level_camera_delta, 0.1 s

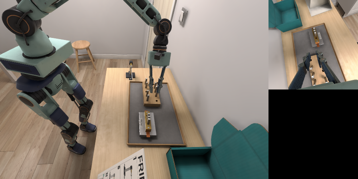R 131 436 450, -1 90 -43, -100 -1 0, 25. Base. Camera 586, 4 71 71, 100 -6 0

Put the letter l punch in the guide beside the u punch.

R515504546500500500500 B500500500
